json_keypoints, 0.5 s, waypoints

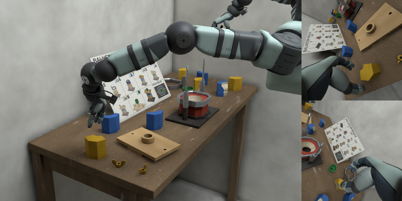R 443 -295 322, 0 0 -100, 94 34 0, 38, tips 13 14 104, 20 64 105, 5 65 105, -8 34 55. L 587 448 132, 18 26 -95, -30 93 19, 53, tips 13 -6 104, 19 -72 106, 6 -72 106, -8 -34 55. Base. Camera -98 1198 598, 49 -79 -36, -85 -53 0
{"right": {"points": [442.7, -295.2, 441.5, 415.9, -304.7, 321.4, 470.1, -285.2, 321.6], "thumb": [12.8, 14.3, 104.4], "index": [19.9, 64.4, 105.4], "middle": [5.3, 64.7, 105.0], "ring": [-8.3, 33.9, 55.1]}, "left": {"points": [565.3, 417.0, 246.1, 576.1, 481.8, 139.3, 598.4, 413.7, 125.2], "thumb": [12.8, -6.3, 104.4], "index": [19.5, -71.8, 105.6], "middle": [5.5, -72.0, 105.5], "ring": [-8.3, -33.9, 55.1]}, "base": [0.0, 0.0, 0.000]}

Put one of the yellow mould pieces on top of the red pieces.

{"right": {"points": [442.8, -295.4, 441.4, 415.7, -305.1, 321.3, 470.3, -285.4, 321.5], "thumb": [12.1, 13.9, 104.4], "ring": [-8.3, 33.9, 55.2]}, "left": {"points": [566.8, 416.9, 203.7, 576.5, 482.4, 97.1, 598.9, 414.0, 82.4], "thumb": [12.8, -6.1, 104.4], "index": [19.4, -72.0, 105.6], "ring": [-8.3, -33.9, 55.2]}, "base": [0.1, 0.1, 0.000]}
